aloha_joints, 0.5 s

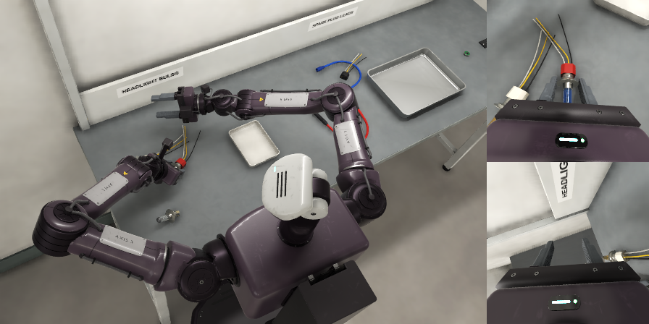R joints 99 22 -122 81 17 8 -157, 657 117 1004, 42 89 -19, -26 -8 -96, 56. L joints -53 129 34 119 -19 5 -87, 500 123 875, 33 -52 -79, -87 -50 -3, 42. Torso joints 644. Base. Camera -194 342 2110, 43 -30 -85, -43 -90 10
[-0.924, 2.253, 0.588, 2.077, -0.327, 0.090, -1.521, 0.38, 1.733, 0.391, -2.128, 1.406, 0.302, 0.141, -2.738, 0.51, 0.644, 0.000, 0.000, 0.000]

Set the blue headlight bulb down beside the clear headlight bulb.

[-0.889, 2.235, 0.582, 2.092, -0.348, 0.106, -1.517, 0.58, 1.734, 0.392, -2.128, 1.408, 0.302, 0.140, -2.739, 0.51, 0.644, 0.000, 0.000, 0.000]
